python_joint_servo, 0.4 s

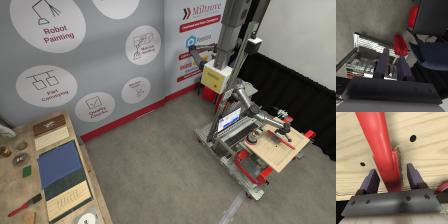R joints 105 127 -106 57 85 -82 29, -59 -864 8, 0 0 -100, -99 12 0, 68. L joints 93 68 -81 122 97 -99 -36, 420 330 187, 0 0 -100, 100 0 0, 27. Torso joints 332. Base. Camera -1489 -732 1428, 45 47 -76, 73 -68 1
right.servo_j([1.826, 2.209, -1.844, 0.993, 1.480, -1.432, 0.504])
right.gripper.move(0.068)
left.servo_j([1.630, 1.193, -1.416, 2.123, 1.701, -1.734, -0.631])
left.gripper.move(0.027)
torso.move(0.332)
base.move(0.000, 0.000, 0.000)

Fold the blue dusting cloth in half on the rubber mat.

right.servo_j([1.680, 2.222, -1.641, 1.084, 1.505, -1.553, 0.540])
right.gripper.move(0.064)
left.servo_j([1.630, 1.193, -1.416, 2.122, 1.701, -1.734, -0.632])
